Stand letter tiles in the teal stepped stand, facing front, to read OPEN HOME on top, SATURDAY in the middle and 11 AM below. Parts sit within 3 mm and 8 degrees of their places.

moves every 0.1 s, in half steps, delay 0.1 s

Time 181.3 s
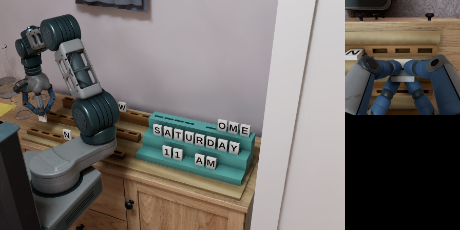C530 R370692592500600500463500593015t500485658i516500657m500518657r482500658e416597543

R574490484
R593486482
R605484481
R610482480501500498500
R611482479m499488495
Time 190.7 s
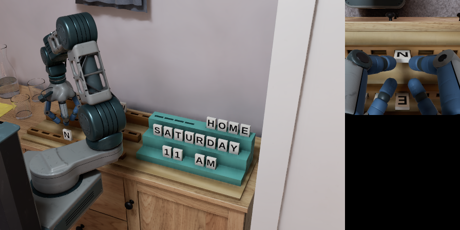C530 R393695581500600500463500593033t500474657i526500657m500526657r474500657e430592532

hold
R500520500
R501544498
R501554498
R500550500t500504500i496500500m500496500r504500500
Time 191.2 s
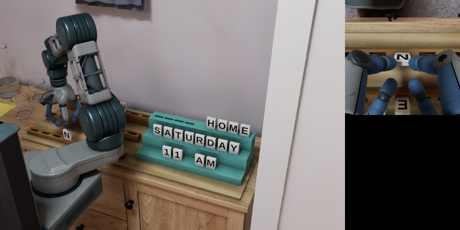C530 R393701581500600500463500593033t500474657i526500657m500526657r474500657e427594535

R500538500e488518516
R500526500t500504500i496500500m500496500r504500500e494512508
Rt500504500i496500500m500496500r504500500e496506505
Rt500504500i496500500m500496500r504500500
R500500500t500505500i496500500m500496500r504500500
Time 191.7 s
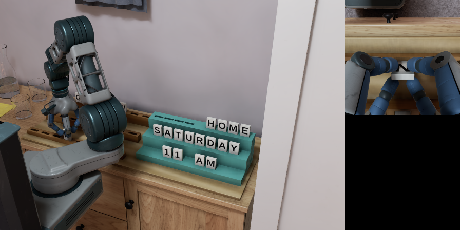C530 R393709581500600500463500593023t500479657i521500657m500521657r479500657e426596537

Rt500505500i496500500m500496500r504500500
Rt500499500i496500500m500496500r499500500
Rt500502498i497500498m500497498r504500498
R500494500t500505497i493500496m500493496r509500496
R500484500t500509496i489500494m500489494r513500494
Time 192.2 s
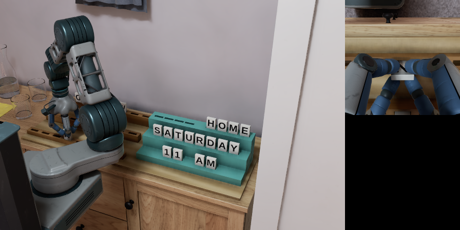C530 R393708581500600500463500593017t500482657i518500657m500518657r482500657e426596537

R500470500
R500456500t500507497
R500446500
R500444500
R500452500
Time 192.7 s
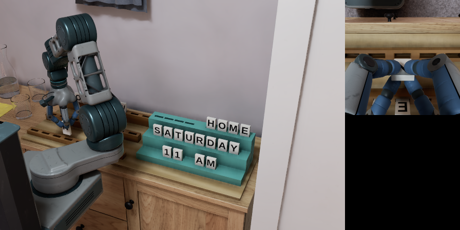C530 R393697581500600501463499593015t500483657i517500656m500517657r483500657e430592532

R500464500
R500480500
hold
hold
hold
R516498500
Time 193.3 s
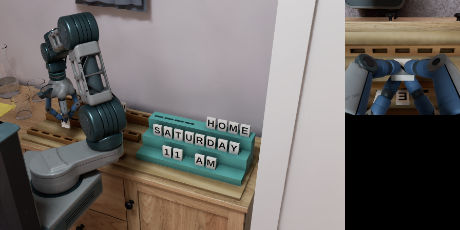C530 R393692581500600500463500593015t500483657i517500656m500517657r483500657e431591530

R532494498
R555490495
R570486492501500498500
R584482490
R597480490501500498500
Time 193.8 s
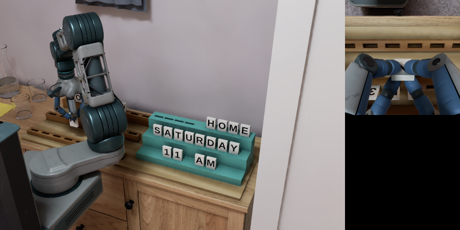C530 R406689580500600501463499593015t500483657i517500656m500517657r483500657e438589523

R603478490
R603476490501500498500
R601476491
R603476490501500498500
R601476491
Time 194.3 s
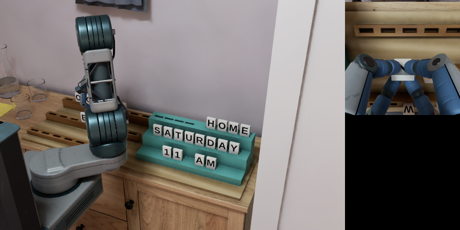C530 R433683578501600502463498593015t500483657i517500656m500517657r483500657e448588511

R601476488
R601476491501500498500
R601478491
R601478491
R603478490500500497500
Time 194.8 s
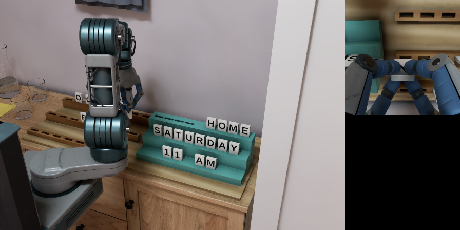C530 R460677575501600503463497593015t500483657i517500656m500517657r483500657e453588505

R603476490502500497500
R603478490e527508496
R601478491
R603480490501502498500
R599482492
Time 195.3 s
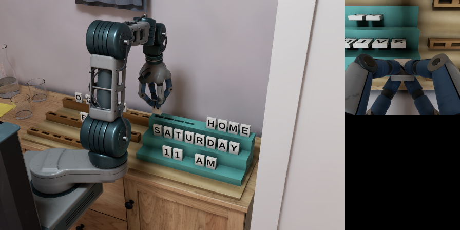C530 R488671572501600504463496593015t500483657i517500656m500517657r483500657e459589505

R594484491502500497500
R583488492
R566492494
R545498498
R530502498501500498500
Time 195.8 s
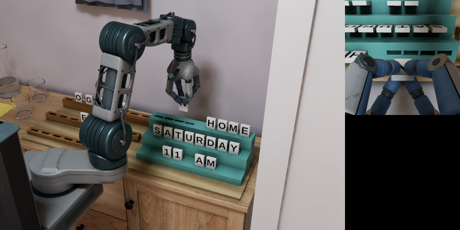C530 R510668570502600505463496593015t500483657i517500656m500517657r483500657e467592509

R514502498
hold
hold
hold
R500522500501500498500
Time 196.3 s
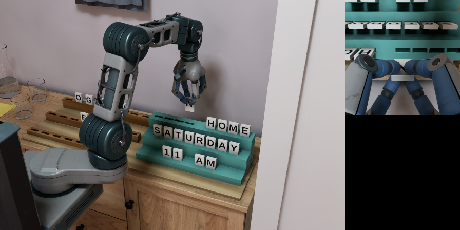C530 R512668570503600506463495593015t500483657i517500656m500517657r483500657e468592509

R500542500
R500550500
R500546500
R500536500
R500524500
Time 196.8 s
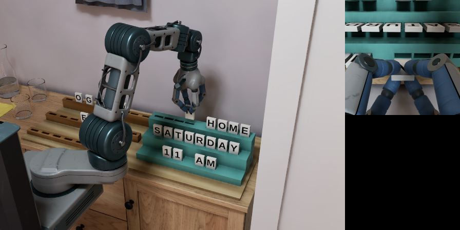C530 R513678570503600506463495593015t500483657i517500656m500517657r483500657e469593510

R498520499
R498518499
R500516500
R502514501
R500508500
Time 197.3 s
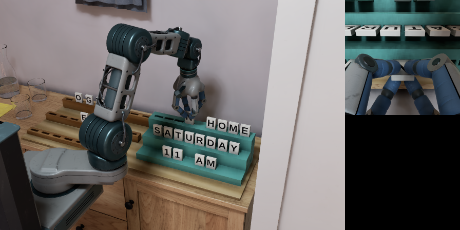C530 R513683570503600506463495593015t500483657i517500656m500517657r483500657e470594511

hold
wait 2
Rt500504498i493499497m499492496r509499496
Rt500501500i498500499m500497499r503500499
Rt500499500i501500500m500501500r499500500
Rt500497500i503500500m500503500r497500500
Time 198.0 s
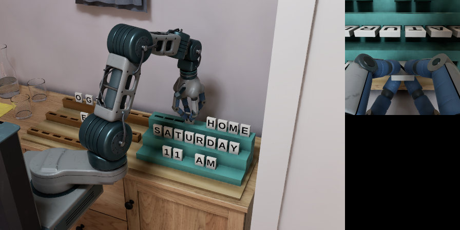C530 R512684570503600507463495593017t500482657i518500657m500518657r482500657e470594511

Rt500495500i505500500m500505500r495500500
Rt500493500i507500500m500507500r493500500
Rt500494500i507500500m500507500r493500500
Ri504500500m500504500r496500500
hold
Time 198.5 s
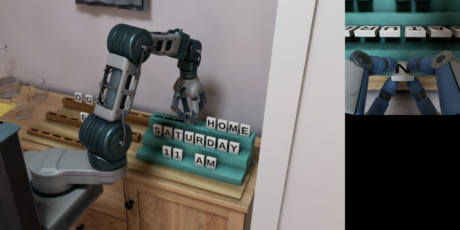C530 R512684570503600507463495593032t500475657i525500657m500525657r475500657e470594511

Rt500500501i500500501m500500501
R500498500
R500494500
R498490499
R498484499
R498478499
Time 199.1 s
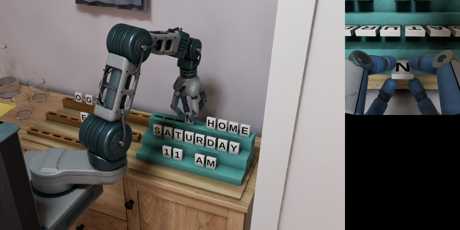C530 R512682570503600507463495593033t500474658i526500658m500526658r474500657e469594511

R493472502
R482470506497500500500
R458480518
R430496526499500502500
R409506535499500502500
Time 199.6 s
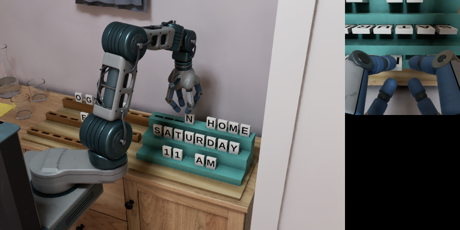C530 R504677573503600506463496593033t500474658i526500658m500526658r474500657e465592510

R399510537e473496509
R395512539e473498512
R397514536499500502500
R398514539
R396516540498500503500
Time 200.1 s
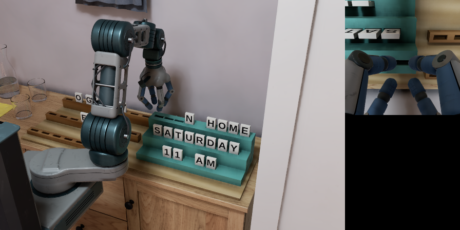C530 R477680583503600504463497593033t500474658i526500658m500526658r474500657e457591514

R396516537
R398516539499500502500
R398516539
R396518537499500502500
R396518537
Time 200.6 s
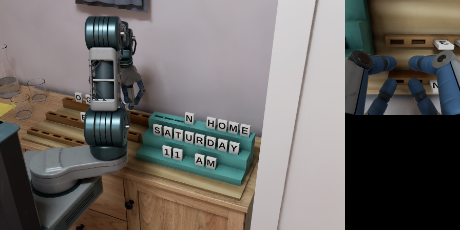C530 R449685593502600503463498593033t500474658i526500658m500526658r474500657e449591525

R398518539499500502500
R398518539
R398518539499498502500e460520550
R400518536
R407516533499500502500
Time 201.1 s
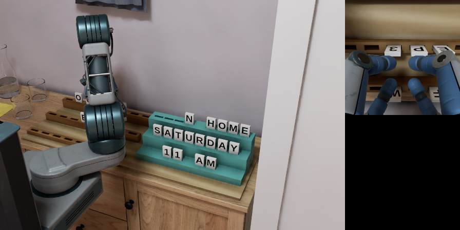C530 R422689603501600501463499593033t500474658i526500658m500526658r474500657e438595538

R420514531
R434514525
R454510517499500502500
R470506512
R488502506
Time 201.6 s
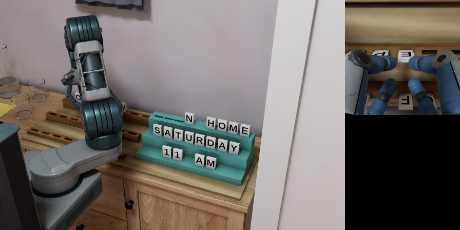C530 R406693609501600500463501593033t500474658i526500658m500526658r474500657e430598548

R496500502
hold
R500500500
R501504498
R501520498
R500540497
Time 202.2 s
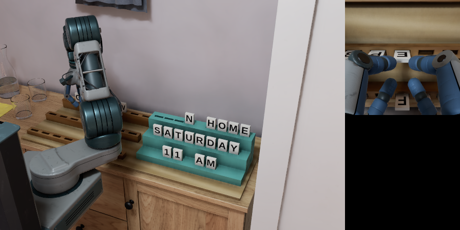C530 R405693609500600500463500593033t500474658i526500658m500526658r474500657e429599548

R498552499
R501550498t500506500i494500500m500494500r504500501
R501538498
R500524500502500501500t500506500i494500500m500494500r505500500
R500512500t500506500i494500500m500494500r506500500
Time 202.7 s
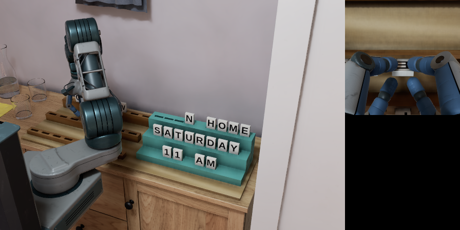C530 R405705609500600500463500593023t500479658i522500658m500522658r477500658e428602552

Rt500506500i494500500m500494500r506500500
R500500500t500506500i494500500m500497500r506500500
Rt500503498i496500498m500496498r503500498
Rt500505496i492500495m500491495r508500495
R500500500t500508495i488500493m500486493r512500493
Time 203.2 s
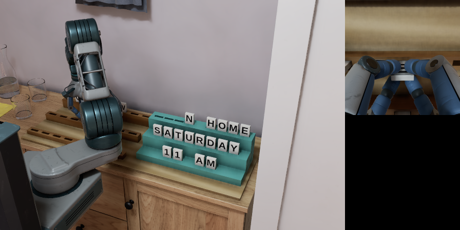C530 R405706609500600500463500593016t500483658i517500658m500518658r481500658e428602552

R500494500i488500493m500486492r513500493
R500484500m500487493r512500494
R500470500
R500456500m500488494r511500495
R500446500
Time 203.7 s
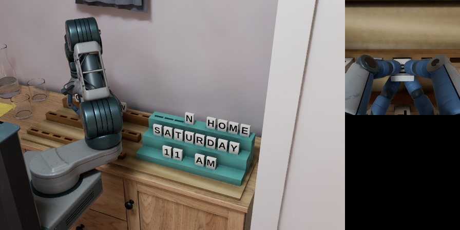C530 R405700609500600501463499593014t500484657i517500657m500517657r482500657e429600550

R500442500
R500450500
R500464500
R500482500
hold
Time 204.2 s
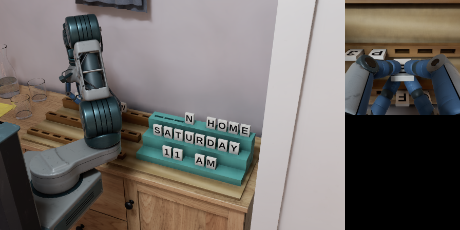C530 R405689609500600501463499593014t500484657i517500657m500517657r482500657e430597546

hold
R500500500
R503498500
R517496495
R533494488
R553490478
R570484474503500500500
